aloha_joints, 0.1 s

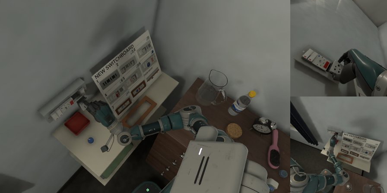R joints 33 33 -75 99 -89 -64 119, 575 0 200, 97 20 -14, 13 5 99, 25, tips 15 19 124, 15 73 125, 6 45 62, -10 43 56, -22 42 50. Torso joints 900. Base. Camera 151 142 1011, 31 -40 -86, -66 -74 11
[0.582, 0.571, -1.307, 1.734, -1.547, -1.111, 2.071, 0.26, 0.015, 0.019, 0.124, 0.015, 0.073, 0.125, 0.006, 0.045, 0.062, -0.010, 0.043, 0.056, -0.022, 0.042, 0.050, 0.900, 0.000, 0.000, 0.000]

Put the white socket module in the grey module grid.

[0.599, 0.506, -1.313, 1.596, -1.677, -1.197, 2.195, 0.10, 0.017, 0.041, 0.119, 0.018, 0.051, 0.120, 0.006, 0.045, 0.062, -0.010, 0.044, 0.055, -0.022, 0.042, 0.050, 0.900, 0.000, 0.000, 0.000]
